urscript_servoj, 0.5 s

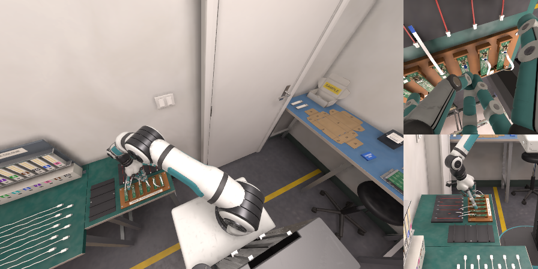R joints -39 68 67 3 72 -168, 473 347 868, -39 -25 -88, -81 -36 46, 0, tips 0 -6 148, 98 -32 140, 6 3 150, -5 3 150, -98 -32 141. Torso joints 790. Base. Camera 13 159 1731, 58 -26 -77, -40 -92 0
servoj([-0.6761, 1.1873, 1.1777, 0.0509, 1.2587, -2.9257])
rq_move(255)
set_thumb([0.000, -0.006, 0.148])
set_index([0.098, -0.032, 0.140])
set_middle([0.006, 0.003, 0.150])
set_ring([-0.005, 0.003, 0.150])
set_little([-0.098, -0.032, 0.141])
set_torso([0.790])
set_base([0.000, 0.000, 0.0000])

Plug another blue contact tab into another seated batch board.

servoj([-0.6793, 1.1851, 1.1876, 0.0527, 1.2510, -2.9234])
set_thumb([0.000, 0.002, 0.144])
set_index([0.098, -0.031, 0.140])
set_middle([-0.002, -0.002, 0.146])
set_ring([0.002, -0.003, 0.146])
set_little([-0.098, -0.032, 0.140])
set_base([0.000, 0.000, -0.0001])
